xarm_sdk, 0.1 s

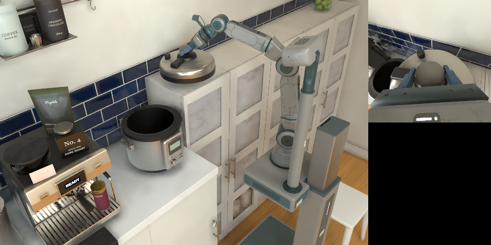R 545 227 469, 68 38 -62, 48 -87 0, 71. Camera -656 1303 1144, 62 -54 -56, -68 -73 -6
arm.set_servo_cartesian([544.9, 227.0, 469.4, 179.9, -51.4, 29.1])
arm.set_gripper_position(546)

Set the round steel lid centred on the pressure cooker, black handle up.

arm.set_servo_cartesian([537.4, 283.3, 473.1, 180.1, -52.1, 32.0])
arm.set_gripper_position(469)
